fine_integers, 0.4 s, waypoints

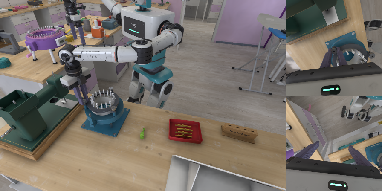R 375 -333 303, 0 0 -100, 0 100 0, 128. L 585 124 162, 0 0 -100, -95 -32 0, 22. Base. Camera 744 759 685, -52 -57 -64, -75 66 2
37530,-33257,30288,5,-31415,-13,12800,58503,12365,16175,-25522,18305,22,2226,0,0,0

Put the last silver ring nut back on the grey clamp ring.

37521,-33250,30290,6,-31414,-11,12800,58469,12405,16153,-15806,27139,-6,0,-4,2,6
